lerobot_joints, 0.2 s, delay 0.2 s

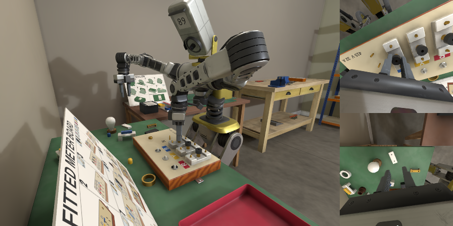R joints 126 64 -114 115 -73 92 125, 380 -279 1001, 0 -1 -100, -97 -24 0, 32. L joints 115 46 -124 140 -90 67 -127, 278 159 879, 0 0 -100, 59 81 0, 24. Torso joints 363. Base. Camera 621 705 1183, -46 -84 -29, -87 49 -2
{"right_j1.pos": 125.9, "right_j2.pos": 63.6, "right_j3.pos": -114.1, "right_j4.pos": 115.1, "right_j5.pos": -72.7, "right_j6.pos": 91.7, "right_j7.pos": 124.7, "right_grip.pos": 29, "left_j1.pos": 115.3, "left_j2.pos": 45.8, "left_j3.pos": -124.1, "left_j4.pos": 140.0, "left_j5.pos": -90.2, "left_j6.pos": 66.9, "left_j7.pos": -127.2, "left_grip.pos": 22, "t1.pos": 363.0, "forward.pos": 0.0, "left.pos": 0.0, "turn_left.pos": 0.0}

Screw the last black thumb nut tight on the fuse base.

{"right_j1.pos": 125.8, "right_j2.pos": 63.7, "right_j3.pos": -114.2, "right_j4.pos": 115.2, "right_j5.pos": -72.8, "right_j6.pos": 91.6, "right_j7.pos": 124.7, "right_grip.pos": 29, "left_j1.pos": 115.3, "left_j2.pos": 45.8, "left_j3.pos": -124.2, "left_j4.pos": 139.9, "left_j5.pos": -90.3, "left_j6.pos": 66.7, "left_j7.pos": -165.5, "left_grip.pos": 0, "t1.pos": 363.6, "forward.pos": 0.0, "left.pos": 0.0, "turn_left.pos": 0.0}
